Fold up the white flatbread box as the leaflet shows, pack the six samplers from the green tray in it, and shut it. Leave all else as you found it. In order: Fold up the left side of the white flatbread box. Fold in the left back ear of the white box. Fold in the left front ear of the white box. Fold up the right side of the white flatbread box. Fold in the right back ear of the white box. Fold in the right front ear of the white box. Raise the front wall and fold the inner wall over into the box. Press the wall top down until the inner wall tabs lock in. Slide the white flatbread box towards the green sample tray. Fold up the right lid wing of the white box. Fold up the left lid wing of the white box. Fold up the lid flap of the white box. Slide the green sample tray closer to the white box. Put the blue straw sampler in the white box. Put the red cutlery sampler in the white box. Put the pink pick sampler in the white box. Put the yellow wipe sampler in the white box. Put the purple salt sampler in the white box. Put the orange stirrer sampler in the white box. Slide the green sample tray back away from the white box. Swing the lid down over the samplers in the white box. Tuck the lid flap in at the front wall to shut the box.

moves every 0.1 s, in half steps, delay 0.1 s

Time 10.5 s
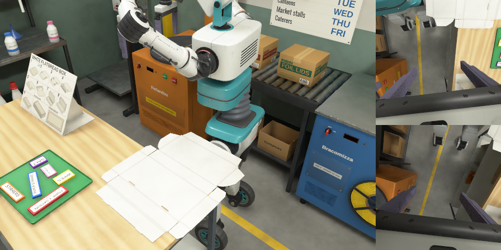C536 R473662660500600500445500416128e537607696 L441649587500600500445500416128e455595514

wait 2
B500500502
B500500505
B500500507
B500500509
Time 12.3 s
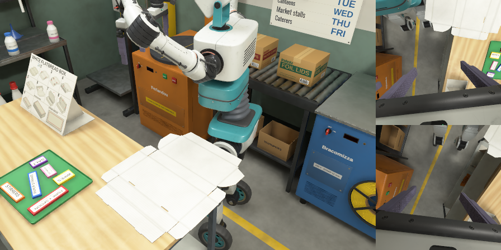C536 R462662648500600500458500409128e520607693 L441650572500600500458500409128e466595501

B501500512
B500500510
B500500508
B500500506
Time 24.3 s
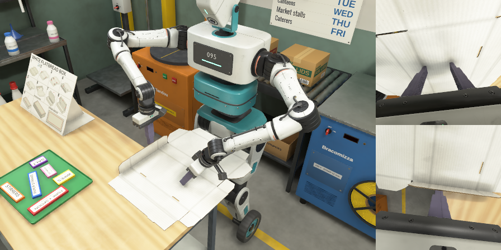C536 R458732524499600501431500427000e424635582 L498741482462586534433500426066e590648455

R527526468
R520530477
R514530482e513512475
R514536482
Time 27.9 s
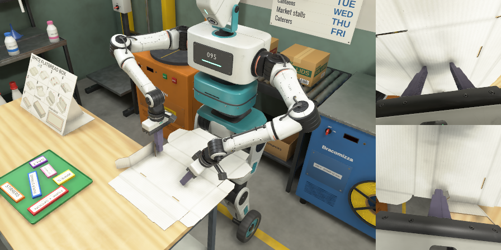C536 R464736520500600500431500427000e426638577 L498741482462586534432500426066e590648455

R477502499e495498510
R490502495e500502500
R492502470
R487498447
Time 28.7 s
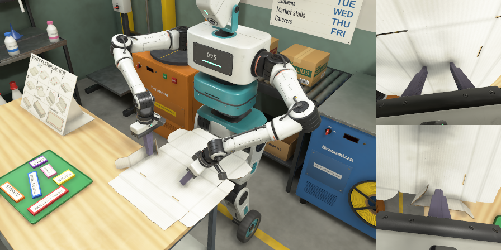C536 R455729509500600500431500427000e428636575 L498741482462586534433500426066e590648455

R423466513
R408494520
R414524512
R432544499
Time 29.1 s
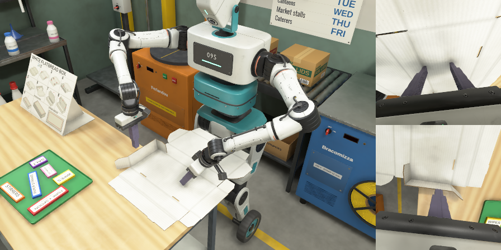C536 R438723512500600500431500427000e424636583 L498741482462586534433500426066e590648455

R451558482
R465562467
R474552456
R479534449
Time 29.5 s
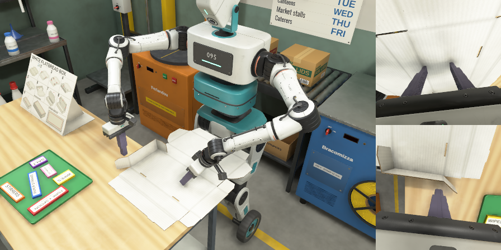C536 R428735508500600501431501427000e426644577 L498741482462586534433500426066e590648455

R490520444
R506514444
R523510447
R535506455
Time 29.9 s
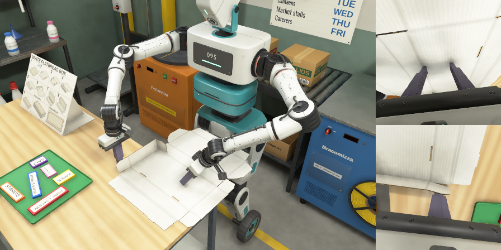C536 R428739497500600500431501427000e433648566 L498741482462586534433500426066e590648455

R544504468
R552496483
R554490500e499476501
R549490515
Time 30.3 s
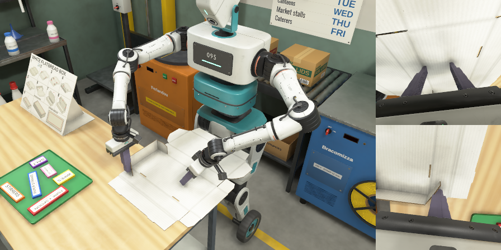C536 R438738492500600500431500427000e436647563 L498741482462586534433500426066e590647455

R541492531
R533496543
R517498549
R501502550
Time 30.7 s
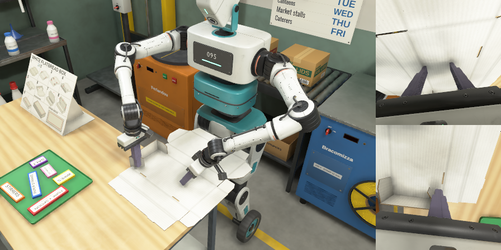C536 R447736499499600499431499427000e431642569 L498741482462586534433500426066e590647455

R497504532
hold
hold
hold
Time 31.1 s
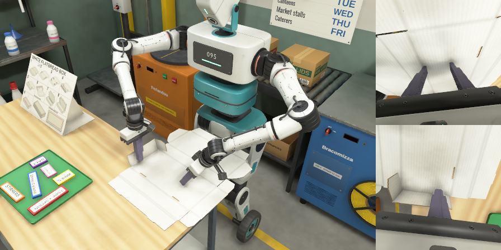C536 R447736505500600500431499427000e429641573 L498741482462586534433500426066e590647455

hold
hold
R495506497
hold
hold
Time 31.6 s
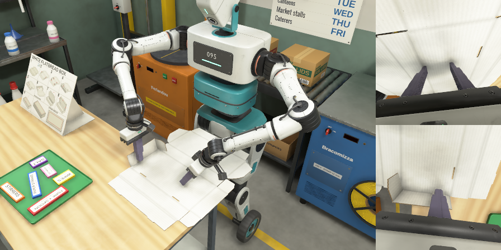C536 R446736505500600500431500427000e429642572 L498741482462586534433500426066e590647455

hold
R525502504
R550498511
R542478514
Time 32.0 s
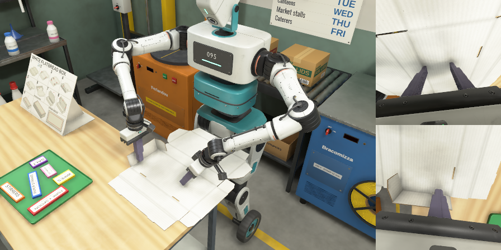C536 R448736506500600500431500427000e429641572 L498741482462586534433500426066e590647455

R515458516
R480446523
R456450532
R437472543
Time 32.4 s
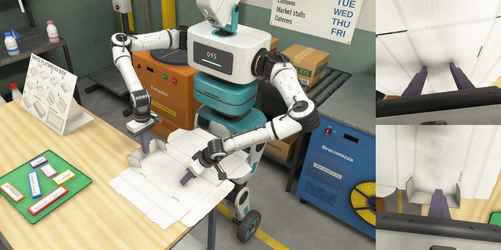C536 R451727511499600500431499427000e426634579 L498741482462586534433500426066e590647455

R431502549e477492558
R452534527e488506529
R483548496e500522492
R514538474
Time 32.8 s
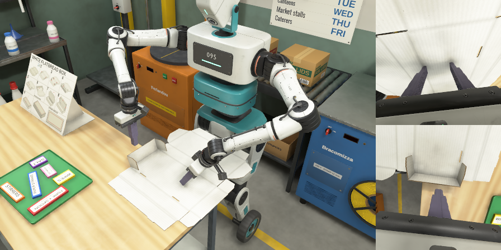C536 R440729519500600500431500427000e423636586 L498741482462586534433500426066e590648455

R530516465
R523502474
R511492488
R510468491
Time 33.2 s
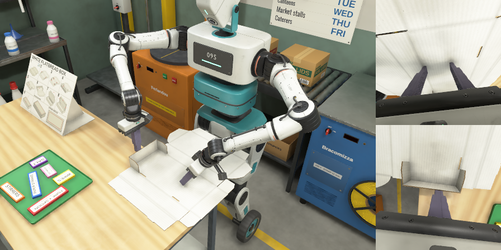C536 R444731514500600500431500427000e425637580 L498741482462586534433500426066e590648455

R522448486500500500540
R554460473500500500540
R577488469499500499540
R583510464495500494540
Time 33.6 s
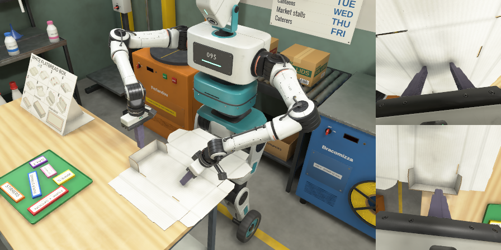C536 R453723510500600500431500427005e428633575 L498741482462586534433500426066e590648455

R580522461491500487540
R577532458483500478528
R570538456473500470500
R566540457471500467500e485550519
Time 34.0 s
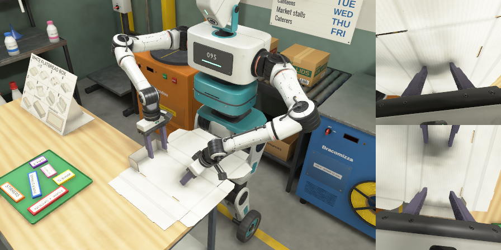C536 R469727503509599492431500427065e430637571 L498741482462586534433500426066e590648455

R566540457471500467500
R559540461473500470500
R547540469477500475500
R525538480487500485500
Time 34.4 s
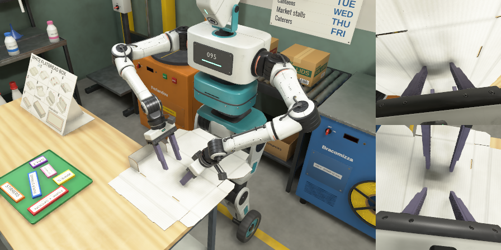C536 R485736493533590471431501427065e428653575 L498741482462586534433500426066e590648455

R508536491495500494500
R500536497
R500538500 L510530505502502496460
R500540500 L516506499500502494460
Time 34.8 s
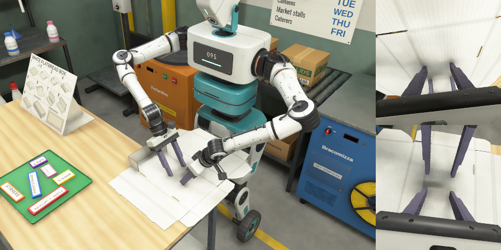C536 R487741492537586466431500427065e428656576 L498741482463586534433500426066e590648455

L526482490499502493460
L541468471493500490500
L555470456488500484460
L575488443481500476472e529462506
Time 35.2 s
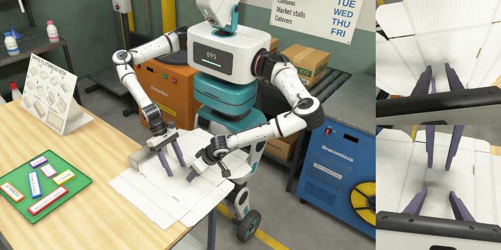C536 R487741492537586465431500427065e428656576 L506736479467589531432501426026e596643456

L587502435476500473500
L591504434475502472500e534488508
L594504432475502472500
L593504430475500472500
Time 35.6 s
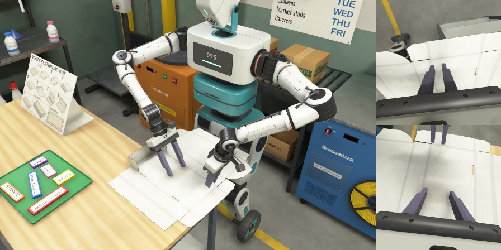C536 R487741492537586465431500427065e428656576 L525735466485598514432500427000e604639458

L587504435476500473500e532504509
L553504458485500484500e518510505
L518504484
hold
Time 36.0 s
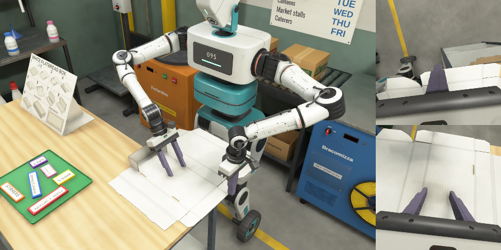C536 R487741492537586465431500427065e428656576 L540735455499600500432499427000e609639459

hold
L499504496
hold
L497518497
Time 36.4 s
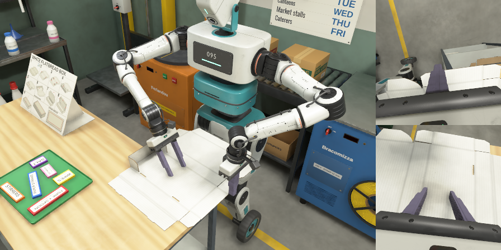C536 R487741492537586465431500427065e428656576 L540735455500600500432500427000e609639459

R498538504 L495544497
R498536507 L493558498501502499500
R497536511 L492552500
R498534513 L487530506
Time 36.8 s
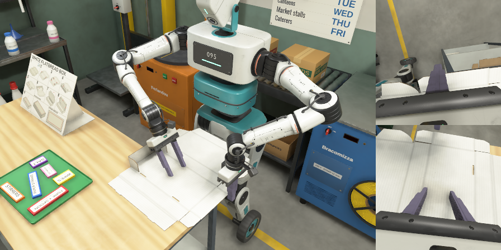C536 R487741492537586465431500427065e427656576 L538745455500600501431501427000e605643458

L485508511
L485486511
L490468507
L484460512
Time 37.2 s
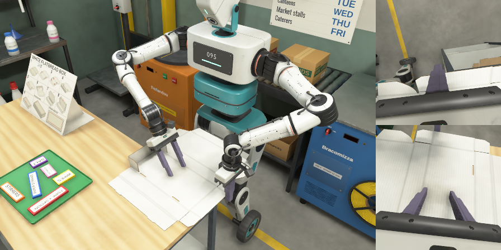C536 R487741492538586465432500427065e427656577 L537743457501600500432501427000e603642457

L478460514
L466464517e482480498
L455470516501500501500
L444476515
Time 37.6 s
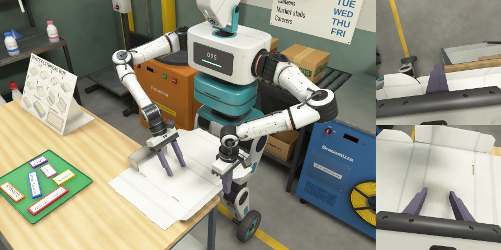C536 R487741492537586464431500427065e427657577 L533735460502600500432501427000e600639457

L440484516
L445492520
L448498520
L453506523
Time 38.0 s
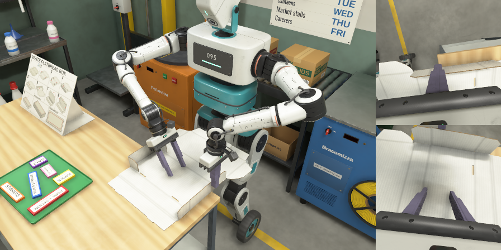C536 R487741492537586464431500427065e427657577 L521732464502600500432501427000e590638456

L462518526
L470526524
L478530517
L484530512
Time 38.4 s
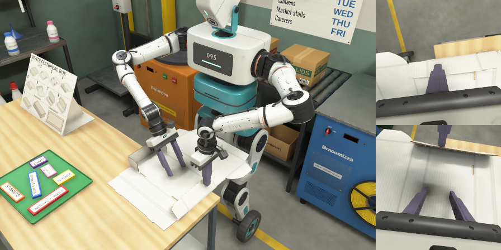C536 R487741492537586464431500427065e427657577 L516735468502600499432501427000e583639455

L484532512e479508500
L485536510
L485538510
R499534511 L485540510
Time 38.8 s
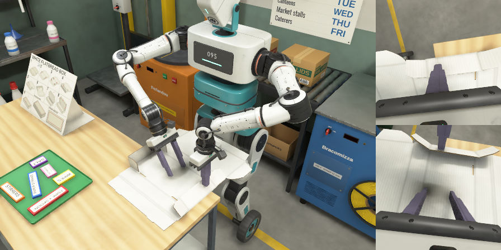C536 R487741492537586464431500427065e427657577 L515737469502600499432500427000e581639455

hold
hold
L490534507
hold
